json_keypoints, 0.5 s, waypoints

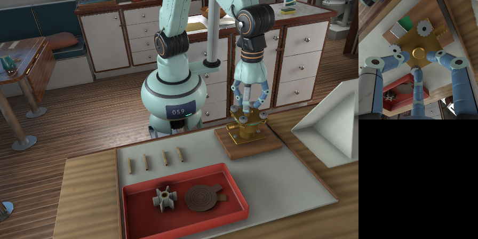R 448 130 158, 0 0 -100, 91 41 0, 35, tips 0 -26 146, 22 13 146, -22 13 146. Base. Camera 1074 -208 593, -81 15 -56, 24 97 -8
{"arm": {"points": [448.7, 129.5, 277.8, 423.1, 118.4, 157.9, 473.1, 141.1, 157.7], "thumb": [0.0, -25.5, 146.4], "index": [22.1, 12.8, 146.5], "middle": [-21.8, 13.0, 146.3]}, "base": [0.0, 0.0, 0.000]}

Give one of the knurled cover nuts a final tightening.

{"arm": {"points": [458.3, 119.7, 277.1, 456.1, 92.3, 157.2, 459.3, 146.8, 157.1], "thumb": [0.0, -24.8, 146.6], "index": [21.7, 12.1, 146.7], "middle": [-21.2, 13.2, 146.3]}}
